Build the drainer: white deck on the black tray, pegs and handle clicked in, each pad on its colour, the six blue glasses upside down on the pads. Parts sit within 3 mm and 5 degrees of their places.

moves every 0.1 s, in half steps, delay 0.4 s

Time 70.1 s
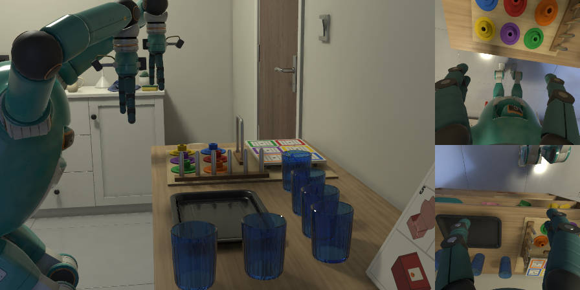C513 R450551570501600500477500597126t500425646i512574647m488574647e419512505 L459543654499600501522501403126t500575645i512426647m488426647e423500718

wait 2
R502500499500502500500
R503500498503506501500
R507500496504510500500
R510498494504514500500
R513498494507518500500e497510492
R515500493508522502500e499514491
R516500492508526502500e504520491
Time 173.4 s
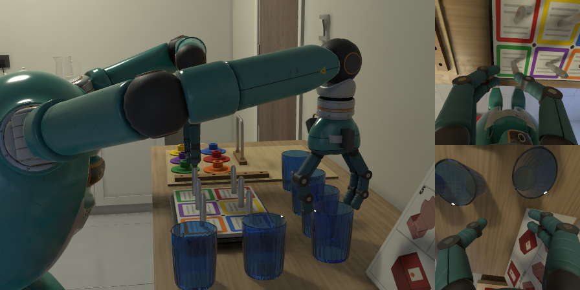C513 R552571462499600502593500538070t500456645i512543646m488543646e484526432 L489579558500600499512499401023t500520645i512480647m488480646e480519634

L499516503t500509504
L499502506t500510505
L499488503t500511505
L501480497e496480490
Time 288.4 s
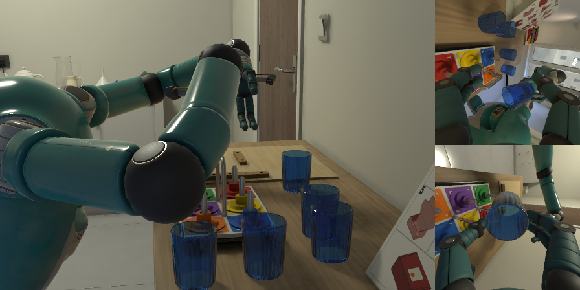C513 R497544514489555583492417555063t500458645i512538646m488538646e491540398 L526549556510555417508417445087t500553645i512449647m488449646e458544635

R485508521464500495500 L540526537541500505500
R488510522464500495500e521448574 L540528537538500504500
R491512523462500496500 L541530538538498504500
R492512524461500494500 L539530539540498503500e532474461
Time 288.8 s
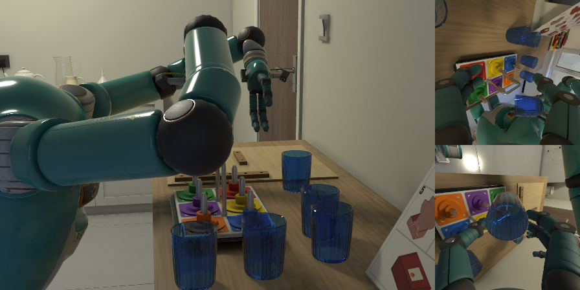C513 R493546518490577563489436576063t500458645i512538646m488538646e500530412 L534555565508577437511436424087t500553645i512449647m488449646e466539629

R494512525461500494500 L540530537540500503500
R499514524464500495500 L540534537538500504500
R502516525464500495500e498464587 L540538537538500504500
R505520523466500495500e492466578 L536534534535500504500
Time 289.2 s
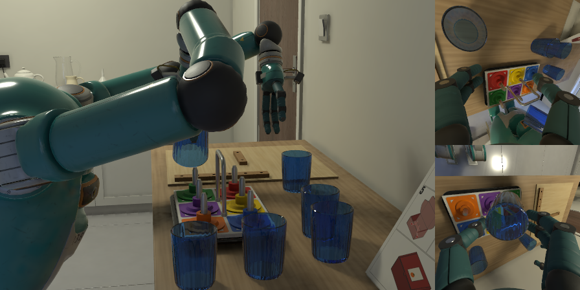C513 R491549523494592539487461591063t500458645i512538646m488538646e504520429 L543561574505592462513461409087t500553645i512449647m488449646e474534620

R505526518471500495500 L530528529530500502500
R506536513479500497500 L522520519523498502500
R506542510487500499500 L515512512514500500500
R506540506493500500500 L506506506507500500500
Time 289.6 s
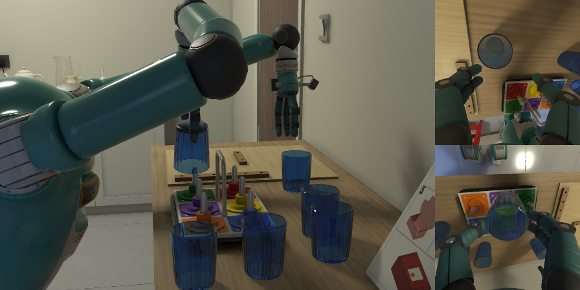C513 R491553527498599512486488598063t500458645i512538646m488538646e504512448 L551569582501599488514488402087t500553645i512449647m488449646e482532610

R505532504
R503518501
R502506499
hold
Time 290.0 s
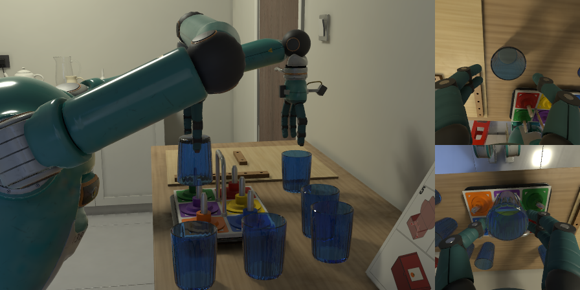C513 R493562529500600500486500599063t500458645i512538646m488538646e504514456 L554572586500600500514500401087t500553645i512449647m488449646e484532606

L500500500
hold
hold
hold
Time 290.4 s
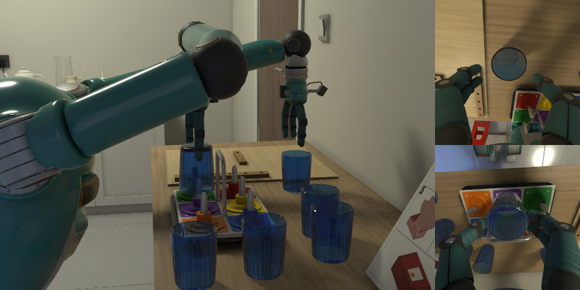C513 R493564529500600500486500599063t500458645i512538646m488538646e505516456 L554572586500600500514500401087t500553645i512449647m488449646e484532606

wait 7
R501510502
R502522503
R504532502499500498500
R506534501
R504522502
R501508502
hold
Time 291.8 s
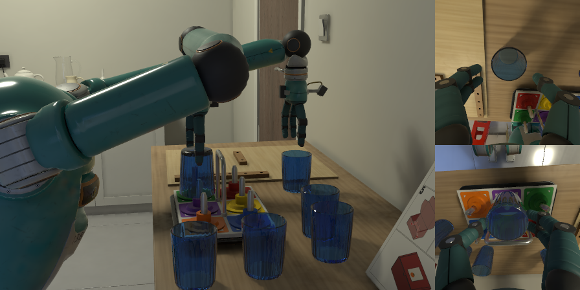C513 R493568530500600500486500599063t500458645i512538646m488538646e506518456 L554572586500600500514500401087t500553645i512449647m488449646e484532606

hold
hold
hold
hold
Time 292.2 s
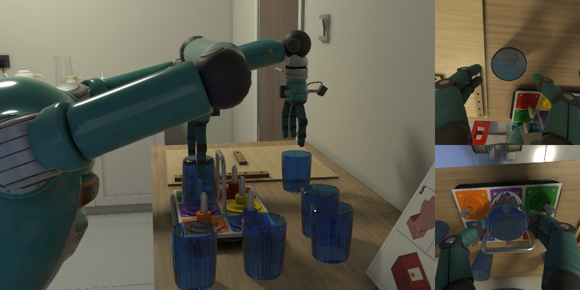C513 R494572530501600500486500599063t500458645i512538646m488538646e506520456 L554572586500600500514500401087t500553645i512449647m488449646e484532606

R500500500 L502506499
R500502500 L503514498
R500506500 L502528496
R499510498 L502538496
R499512498497500499500e499498503 L503546498
R500512500t500520497i500484498m500484498e499498503 L503548498t500495500i500504500m500504500
R498510501t500507500i500495500m500495500 L502538499t500494500i500505500m500505500
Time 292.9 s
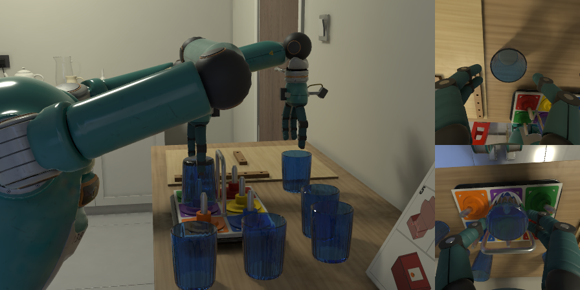C513 R494572530501600500486500599063t500458645i512538646m488538646e506520456 L555575585500600500514500401087t500553645i512449647m488449646e485533606

Rt500499500i500501500m500501500 L500528500i500505500m500505500
R500500500t500498500i500502500m500502500 L500512500i500505500m500505500
R500496500t500497500i500503500m500503500 L500504500i500505500m500505500
R500488500t500497500i500504500m500504500 L500500500t500499500i500505500m500505500
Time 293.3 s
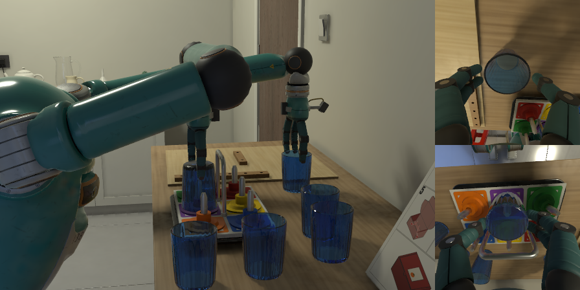C513 R494575530501600499486502599064t500458645i512539647m488539647e507520457 L555584585500600500514500401081t500549645i512451646m488451646e485538607

R502476499503500501500t500496500i500505500m500505500 Lt500497500i500501500m500505500
R502464496506502501500t500498500 Lt500496500m500500501
R505458492510504501500t500498500i500505500m500505500 Li500504500m500503500
R509460485517508501500t500498500i500504500 Lt500487499i500512499m500511499
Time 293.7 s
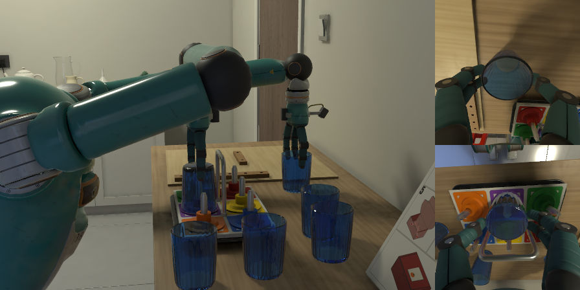C513 R494574530501600499486501599070t500454645i512542647m488542647e506520457 L555586585500600500514500401074t500547645i512456646m488456646e485538608

R512466481524512504500 L500498500t500478497i500519498m500519497
R513472475529516508500 L500494500t500475496i500520497m500520497
R516474473531518509500e493510410 L499486498t500473496i500521497m500521497
R516476473534518509500 L498472497497500499500t500473495i500521497
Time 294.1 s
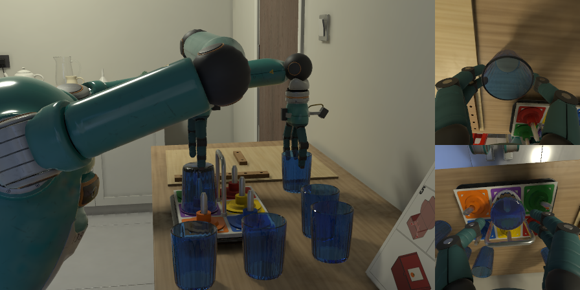C513 R495566528500600507489493599078t500452645i512547647m488547647e506518451 L555586585500600500514500401071t500545645i512457646m488458647e485539608

R516476473534516509500 L493462493494500499500
R515478472532516510500 L485454484486500497500m500521497
R515480472534516512500 L477452474477500498500
R515480474535516514500 L470452467470500498500
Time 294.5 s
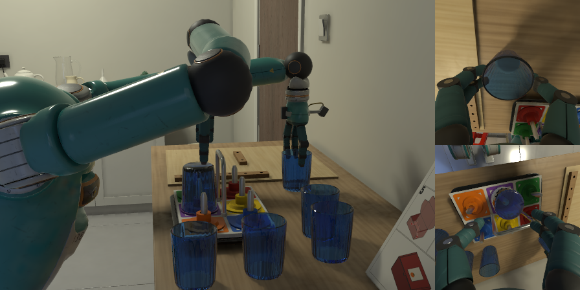C513 R498560524497595530503470595080t500451645i512548647m488548647e505520433 L555583585500600499514499401069t500544645i512459646m488459646e484537608

R515480474535514514500 L463456460465500496500
R516480473533514515500 L461458456461502494500
R516482473531514516500 L459460457461502494500
R517484475531512516500 L460462455460500497500
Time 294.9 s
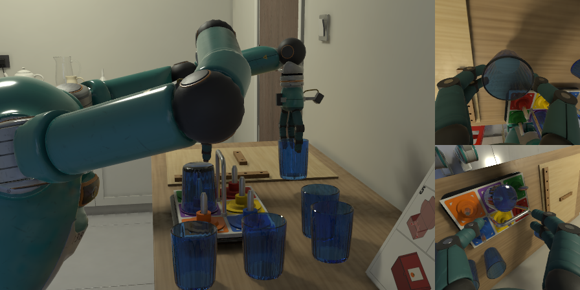C513 R501555518494584553517448584080t500451645i512548647m488548647e500527415 L551574579502599484514484402068t500544645i512459646m488459646e481535612

R516484476534512516500 L460462455460500497500
R515484474535512518500e457524447 L462464455460500497500
R515484474533510519500e458520453 L461464456461502494500
R517486475531508519500 L460466455461502494500
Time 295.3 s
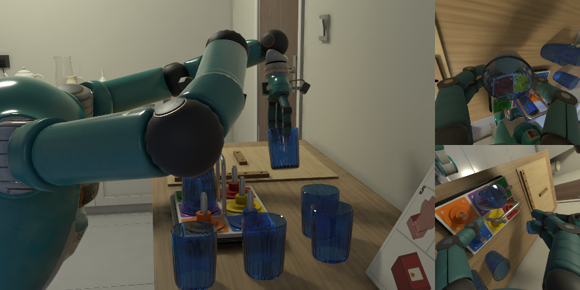C513 R505551513491568573531433567080t500451645i512548647m488548647e493534401 L542565569506590457513457411068t500544645i512458646m488459646e474538622

R517488475532508520500 L460466455460500497500
R516488476533508519500 L461470454460500497500
R516488476533506519500e475552476 L461470454461502494500e467522526
R516488476533504522500e484572486 L460472455461502494500e467520526
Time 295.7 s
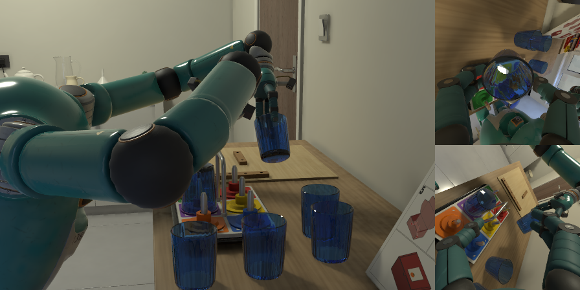C513 R508547508489547588545424546080t500451645i512548647m488548647e484539391 L534557558509574433510433427068t500544645i512458646m488459646e466542629

R514490477533502522500e486580490 L462474455462500496500
R512492478529502520500e488578496 L461476454460500497500
R510494482524502516500e492572503 L461478454459502495500
R509496487519502512500e493558504 L460480452461502494500
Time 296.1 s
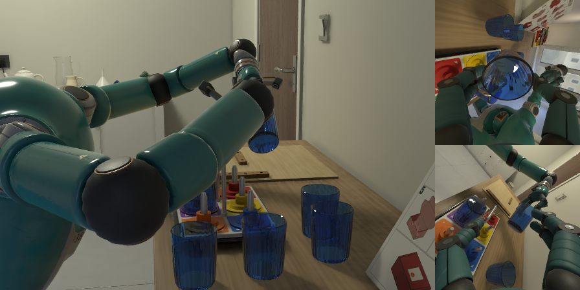C513 R511544503488522597559423525080t500451645i512548647m488548647e479549385 L525551548511551415507414449068t500544645i512458646m488459646e459546635

R506496491513500509500e496540505 L463480452461500494500
Re499528506 L466482458465500496500
L470488464470502498500
L480490475479500497500
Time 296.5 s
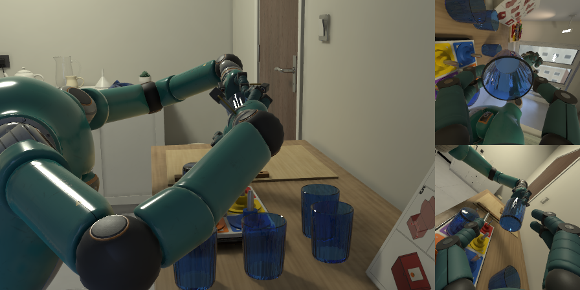C513 R513542499488503599568428510080t500451645i512548647m488548647e477564385 L517545537512525404504403476068t500544645i512458646m488459646e454554638

L488494484486500497500
L493496493
hold
L500498500498500501500
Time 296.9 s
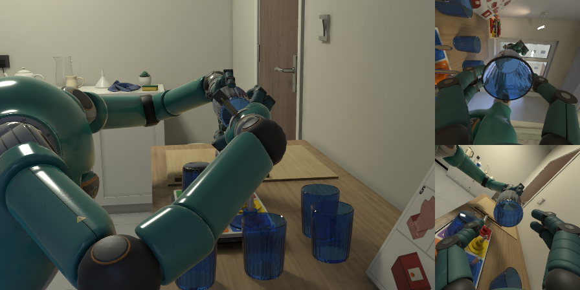C513 R514541499488500599570429509080t500451645i512548647m488548647e477567386 L511542530512503401501400497068t500544645i512458646m488459646e452563637

hold
L500500500
hold
hold
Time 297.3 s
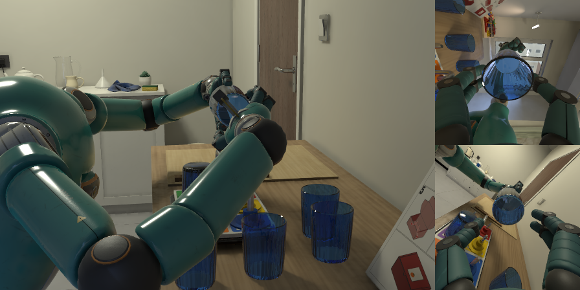C513 R514541499488500599570429509080t500451645i512548647m488548647e477567386 L510541529512500401501400500068t500544645i512458646m488459646e452565637

hold
R499498506502500499500
R495498515e509516511
R493496530503500501500e518524522
R492494540t500506500i500496500m500496500e525526529
R495496541i500495500m500495500e526524531
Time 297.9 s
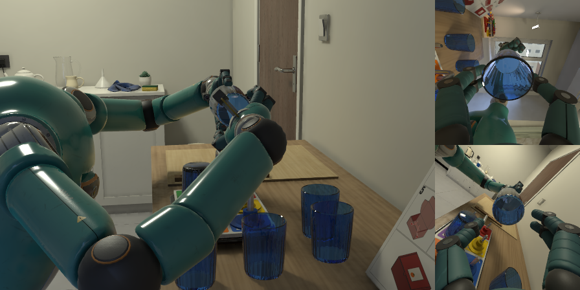C513 R514541499488500599570429509080t500451645i512548647m488548647e477568386 L510541529512500401501400500068t500544645i512458646m488459646e452565637

R496500535i500495500m500495500e522520527
R497500521i500495500m500495500
R498500508t500504500i500495500m500495500
Rt500504500i500495500m500495500
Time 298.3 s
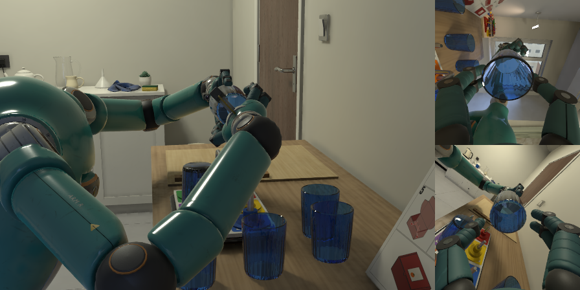C513 R512540507488499599570429508074t500455645i512546647m488545647e482573392 L510541529512500401501400500068t500544645i512458646m488459646e452565637

R500500500t500505500i500495500m500495500
Ri500496500m500496500
Rt500514498i500489499m500490499
Rt500524495i500483497m500483497
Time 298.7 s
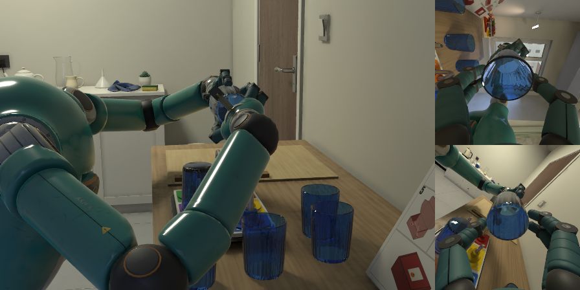C513 R512540510488499599570429508065t500458646i512540647m488540647e484574394 L510541529512500401501400500068t500544645i512458646m488459646e452565637

Rt500525495i500481497m500481497
Rt500526494i500479496m500479496
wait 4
R500502500
hold
hold
hold
L500500500t500487499i500511499m500511499
L500502500t500501500i500501500m500501500
Lt500502500i500499500m500499500
Lt500502500i500498500m500498500
R499498498 L500498507t500503500i500497500m500497500
R500498496 L498496515t500507500i500492500m500492500
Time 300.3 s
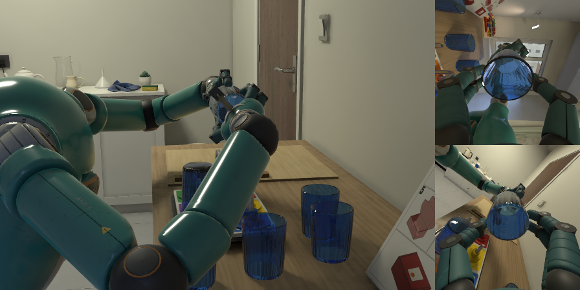C513 R512541510488499599570429508062t500460645i512539646m488539646e484574394 L510542529512500401501400500070t500545645i512457646m488458646e452565637

R500498496 L497496533t500506500i500492500m500491500
R498498497494500499500 L498496549i500495500
R494496506487500499500 L500494568t500501500m500498500
R491496515479500497500 L504490585t500497500i500503500m500504500
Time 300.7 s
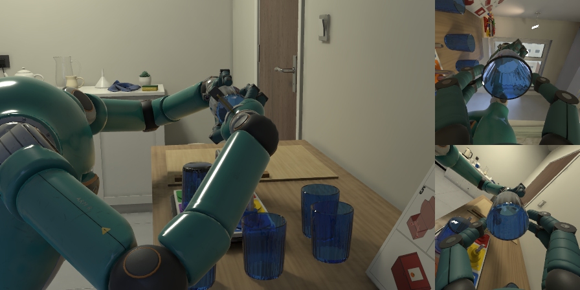C513 R512541509488499599570429508062t500460645i512539646m488539646e483574394 L510541530512500401501400500079t500549645i512453647m488453647e451565637

R485494526472500497500 L510488598t500492500i500504500
R482492535465500496500 L515488606t500498500i500503500m500503500
R482492540462498496500 L514490609t500494500i500505500m500505500e474486512
R482494540462498496500 L515492611t500487499i500511500m500511500
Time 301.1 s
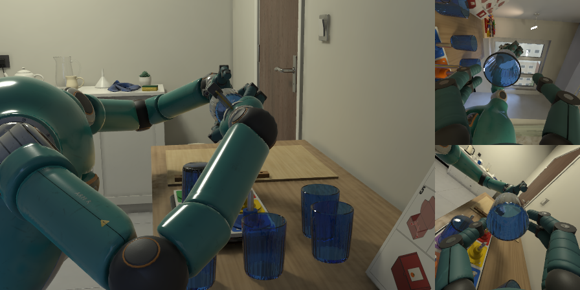C513 R511541510488508599569429514062t500460645i512539646m488539646e485568393 L510540544513500401501400500086t500552645i512449647m488448647e444565641

R482494540462500496500 L515498611t500499500i500502500m500503500
R481492541461502494500 L517504610t500506500i500496500m500497500
R481492541462500493500 L517508610m500494500
R482492542464500495500 L515510606t500505500
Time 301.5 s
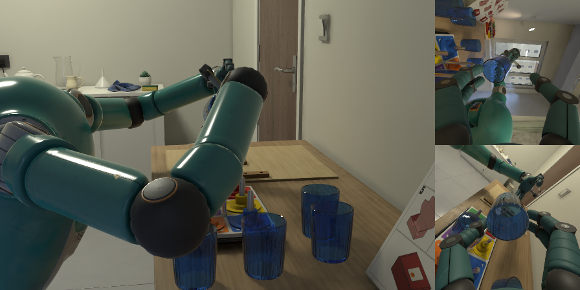C513 R507540518488535593566433534062t500460645i512539646m488539646e493550398 L513538568513500401501400500071t500543645i512455647m488455647e438563644

R482492542462500496500 L513512591
R480492543462500496500 L513512572
R480494543462498496500 L508510547
R479494542462498496500 L504506526
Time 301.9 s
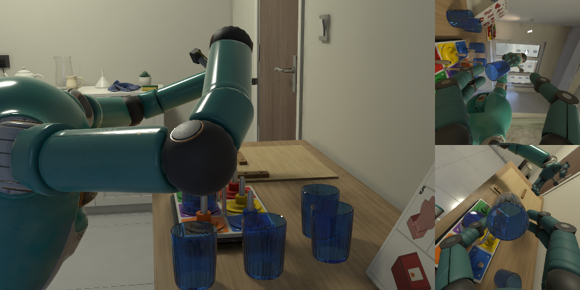C513 R503540527490560579564443551062t500460645i512539646m488539646e501536412 L517539592513500401501400501079t500549645i512452647m488452647e438563643

R479496542462500496500e500434594
R480496543464500495500
R482498542464500495500 L500500500
R482506542462500496500
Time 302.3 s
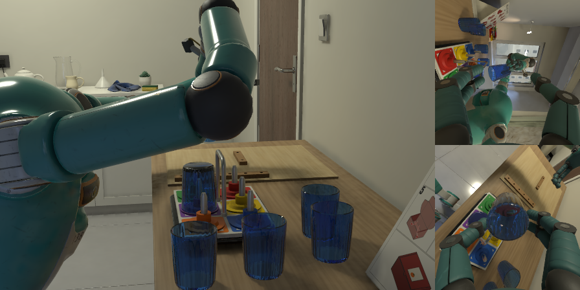C513 R499539535492581558562458567062t500460645i512539646m488539646e505523433 L518541603512500401501400500080t500549645i512452647m488452647e442562642

R480520543462500496500 L500500500
R480534543464498495500
R482552540465498494500
R485566536469500496500
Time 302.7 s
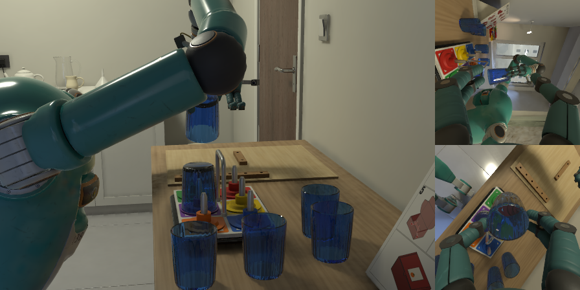C513 R495540544496594533561477576062t500460645i512539646m488539646e503511454 L518541603512500401501400500080t500549645i512452647m488452647e442562642

R488576526477500498500e490518559
R492576517486500497500
R497568507493500497500
R497556502
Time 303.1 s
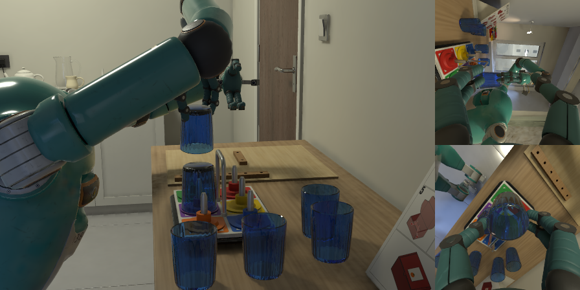C513 R491551552499600507560495580062t500460645i512539646m488539646e498510475 L518541603512500401501400500080t500549645i512452647m488452647e442562642

R500538500
R500522500
R500508500
hold
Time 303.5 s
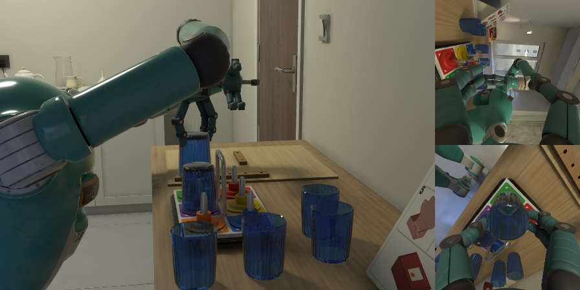C513 R491566554501600500560500580062t500460645i512539646m488539646e499516480 L518541603512500401501400500080t500549645i512452647m488452647e442562642

hold
hold
hold
hold
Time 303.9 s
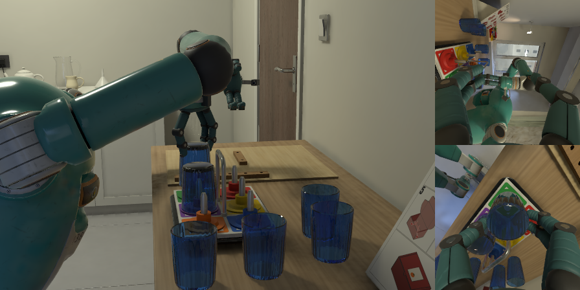C513 R491569554500600500560500580062t500460645i512539646m488539646e500517480 L518541603512500401501400500080t500549645i512452647m488452647e442562642

hold
R500502500
R500506500498500501500
R500510500
R500514500
R500516500
R500518500498500501500
R498516501
R500514500t500520497i500484498m500484498
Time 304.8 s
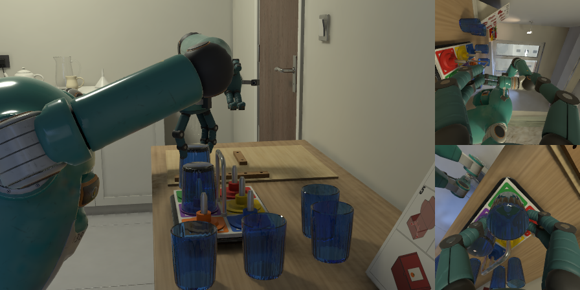C513 R491571554500600499560501580062t500460645i512539646m488539646e500519480 L518541603512500401501400500080t500549645i512452647m488452647e442562642

R500508500t500507500i500495500m500495500
Rt500499500i500501500m500501500
R500496500t500498500i500502500m500502500
R502488499t500498500i500503500m500503500 L499500498
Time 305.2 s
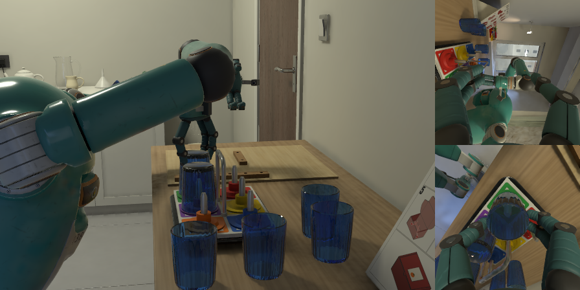C513 R491575554500600499560501580062t500460645i512539646m488539646e501521480 L518541603512500401501400500080t500549645i512452647m488452647e442562642

R505474497t500497500i500504500m500504500e496482493 L498498489
R512462493t500495500i500505500m500505500e494474487 L497494473
R528456480t500496500 L491490449e481496507
R546458468t500497500i500504500m500504500 L489488426
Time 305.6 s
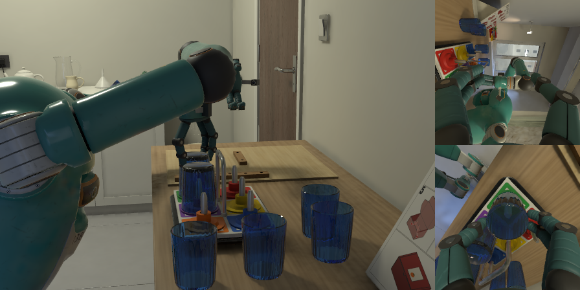C513 R491574554500600499560501580068t500457646i512541647m488541647e501520480 L518541603512500401501400500080t500549645i512452647m488452647e442562642

R566460454t500494500i500506500m500506500 L486490407
R579468445t500495500 L483490395
R588478440502500499500m500504500 L483494390
R591488438 L483498390
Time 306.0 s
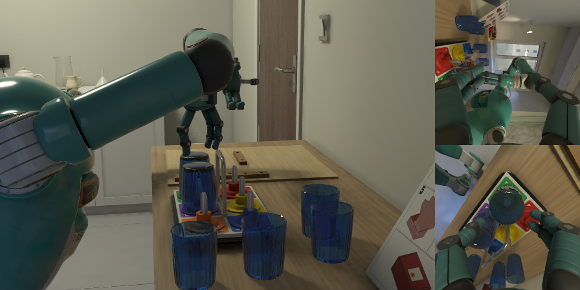C513 R496565550500600499560501580077t500452646i512546647m488546647e501516476 L517539593512500401501400500080t500549645i512452647m488452647e439562643

R591502438 L485502389e510504496
R591516438 L483506390e517502494
R591526438 L483512395e522506491
R591530438 L486514403
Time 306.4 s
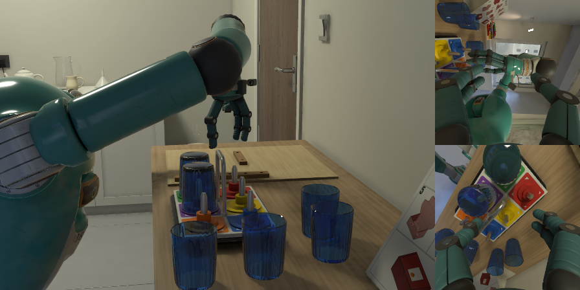C513 R514560538500600500560501580086t500448646i512551647m488551647e504517465 L513538570512500401501400500080t500549645i512452647m488452647e438564644

R589530439 L490512424
R588532440e505520473 L492510446
R581528444501500497500e505516482 L495506470
R570524454e504514491
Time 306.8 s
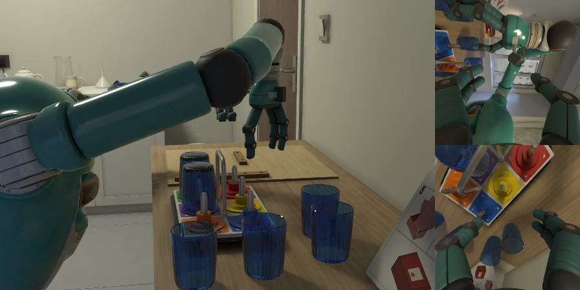C513 R534564524499600500560501580086t500448646i512551647m488551647e507521457 L510540547512500401501400500080t500549645i512452647m488452647e442565642

R550516466 L501500497
R531510478 L500500500
R515504490
hold
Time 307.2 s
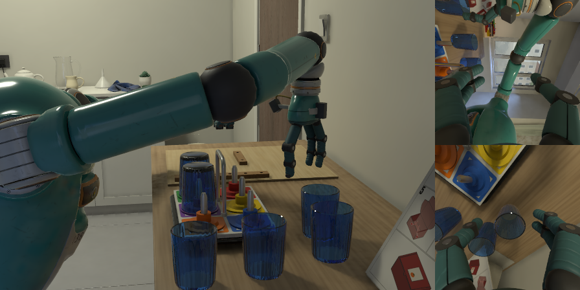C513 R552570513500600500560500580086t500448646i512551647m488551647e508525453 L509541539512500401501400500080t500549645i512452647m488452647e445566640

hold
hold
R500500500
hold
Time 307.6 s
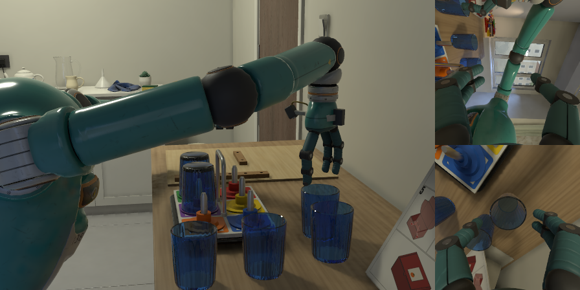C513 R556572510500600500560500580086t500448646i512551647m488551647e509526453 L509541539512500401501400500080t500549645i512452647m488452647e445566640

hold
R500504500
R502510499
R503524498
R503536498
R501542497
R499542498t500507500i500496500m500496500
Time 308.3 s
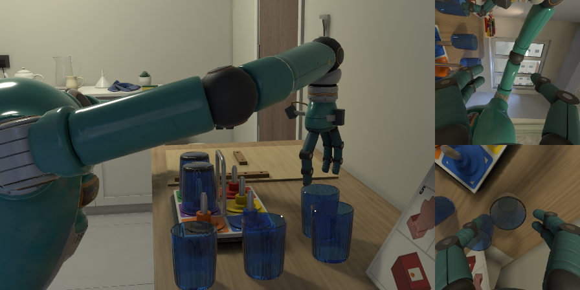C513 R556572510500600500560500580086t500448646i512551647m488551647e509526453 L509541539512500401501400500080t500549645i512452647m488452647e445566640

R500532500i500495500m500495500
R500522500i500495500
R500510500t500502500i500495500m500495500
Ri500495500m500495500
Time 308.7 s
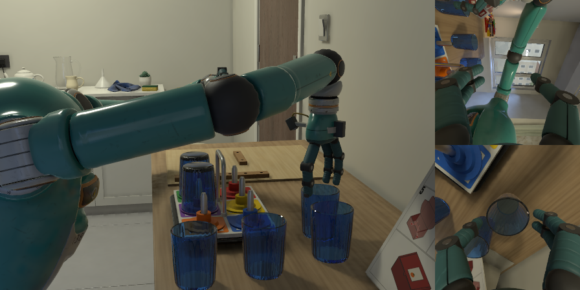C513 R556579509500600500560500580086t500448646i512551647m488551647e509530452 L509541539512500401501400500080t500549645i512452647m488452647e445566640

Ri500495500m500495500
Rt500502500i500501500m500495500
Ri500497500m500497500
Rt500513499i500490499m500491499
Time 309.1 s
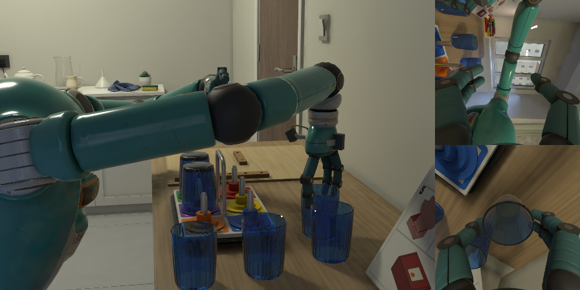C513 R556584509500600500560500580074t500454646i512545647m488545647e510533451 L509541539512500401501400500080t500549645i512452647m488452647e445566640

Rt500522497i500482498m500484498
R500498500t500524496i500480498m500481498
R500490500t500526495i500478497m500479497
R500482500m500479497
R496470500506500501500
R490464499511500503500
R482458497520500502500
